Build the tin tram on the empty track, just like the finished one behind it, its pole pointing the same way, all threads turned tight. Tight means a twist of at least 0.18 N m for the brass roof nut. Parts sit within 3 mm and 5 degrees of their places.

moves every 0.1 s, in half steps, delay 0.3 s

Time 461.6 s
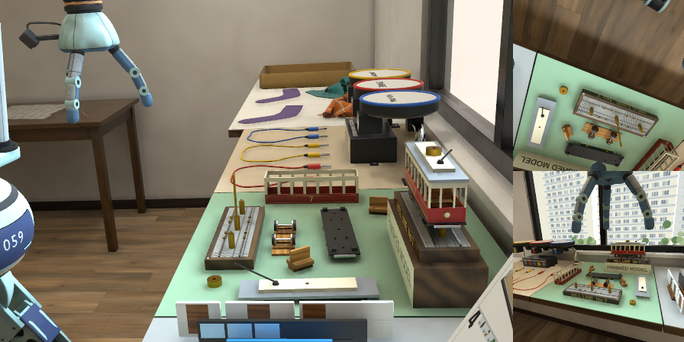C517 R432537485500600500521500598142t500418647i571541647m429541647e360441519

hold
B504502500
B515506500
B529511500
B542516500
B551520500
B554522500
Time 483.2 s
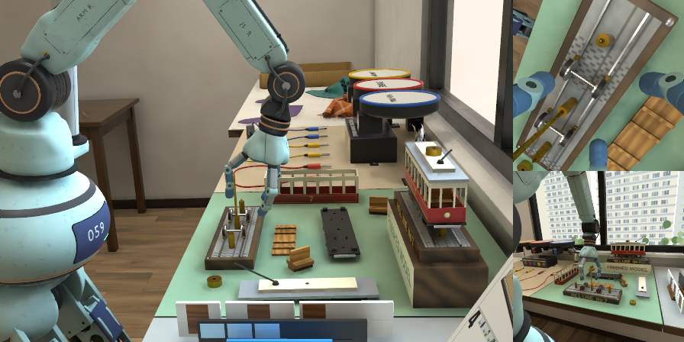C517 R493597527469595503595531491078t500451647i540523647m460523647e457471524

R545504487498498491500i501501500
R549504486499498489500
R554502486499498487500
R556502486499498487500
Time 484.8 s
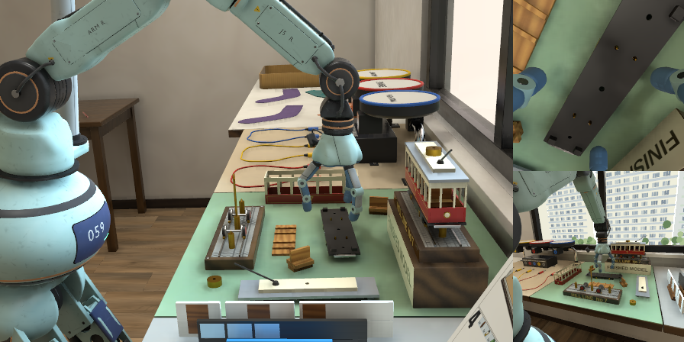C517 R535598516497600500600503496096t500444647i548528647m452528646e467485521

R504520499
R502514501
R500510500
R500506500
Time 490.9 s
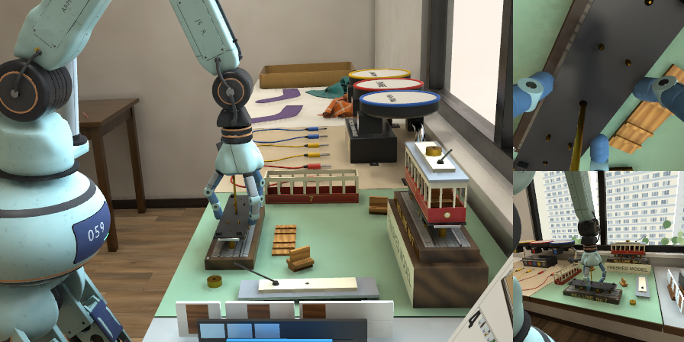C517 R488601517501600500600499492069t500451646i534520646m467520646e447462521

Rt500503500i500498500m500498500
Rt500499500i501500500m499500500
Rt500497500i503501500m497501500
Rt500495500i505502500m495502500
R498502499t500490500i515507500m485507500
Rt500493500i515507500m484507500
R500500500t500499500i509504500m490505500
Rt500503500i502501500m497501500
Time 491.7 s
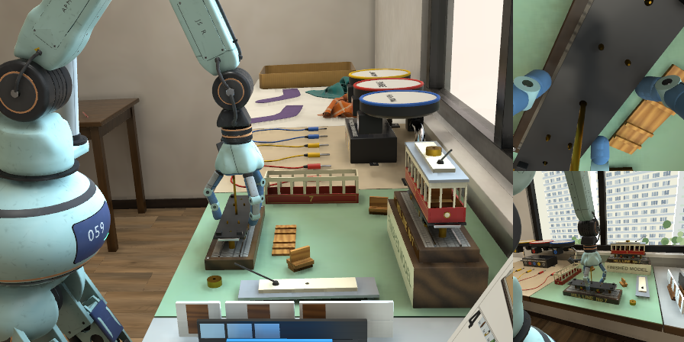C517 R488601517501600500600499492077t500447647i537523646m464522646e447462521

hold
R500498500
R500484500t500501500
R500468500t500506500i495497500m506497500
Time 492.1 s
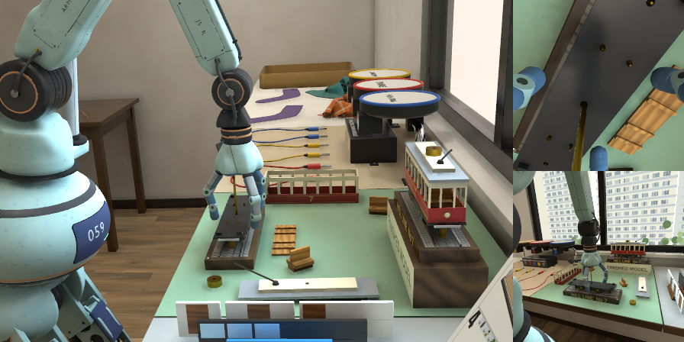C517 R487601517501600500600499492096t500444647i548528646m452528646e447462521

R500450500t500512500i489494500m511494500
R500434500t500511500m511494500
R502416501t500511500i490494500m510494500
R504404501500502500500t500511500i490494500m510494500
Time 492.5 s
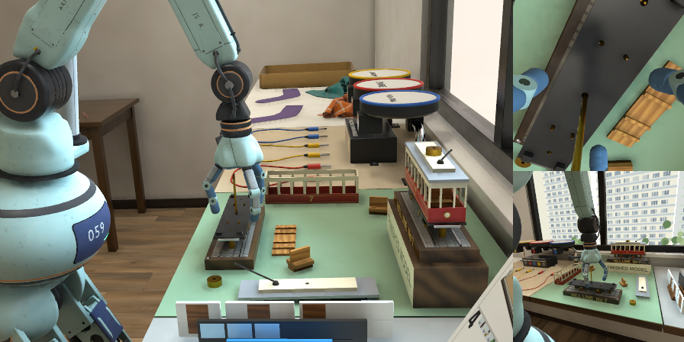C517 R488597517501600500600499492093t500446647i547527647m453527646e445460521

R512410503500508500500t500512500i490494500m510494500
R521428506499514502500t500512500i490494500m510494500
R538458512499526502500t500512500i490494500m510494500
R555486517500538500500t500502499i498499499m502499499
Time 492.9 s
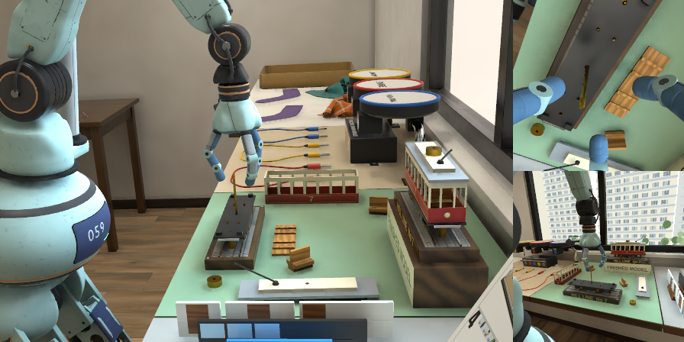C517 R488580518502600500600498491064t500460647i535520647m466520646e432451522

R570512523500548500500t500505498i493496498m507496498
R583528529500558500500t500501500i499500500m501500500
R593538531500566500500t500505499i495497499m505497499
R601542533501570498500t500506499i493496498m507496498
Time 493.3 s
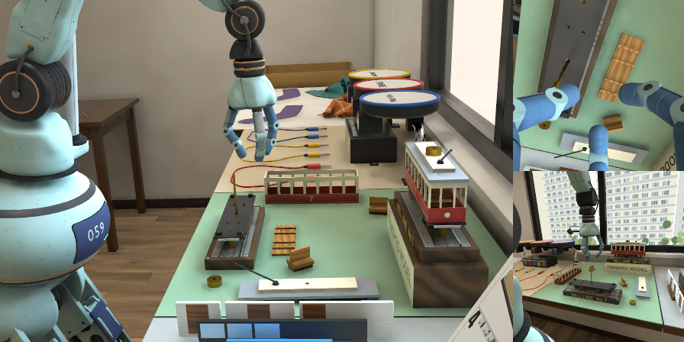C517 R497570521501600499595499468040t500473646i525514646m476514646e430450524

R603542534502572499500t500502501i498499501m502499501
R603540534502572499500t500500501i499499500m501499500
R605542535501574498500t500497502i503502502m497502502
R604542536499574498500t500499501i501500501m499501501
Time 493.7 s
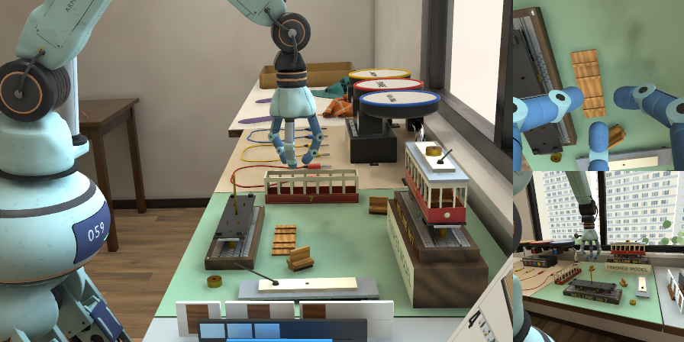C517 R518578528499600499569500427027t500478645i519511645m482511645e447461526

R603542534501572496500
R597540532501568496500
R586534527501560498500
R572530524501550498500
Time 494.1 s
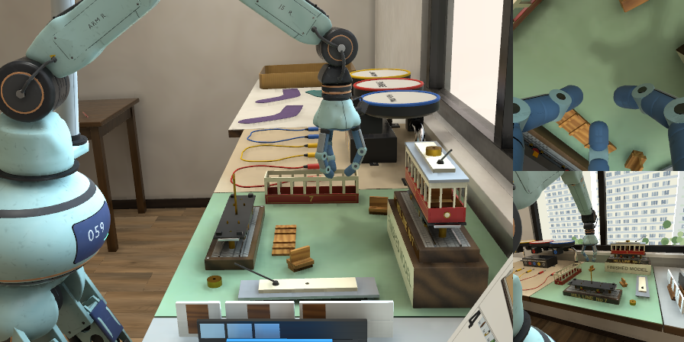C517 R540586536499600500520500402031t500476647i520512647m480512646e464479530

R553530518501538498500
R536530512501526498500
R521530506499514498500
R510528503
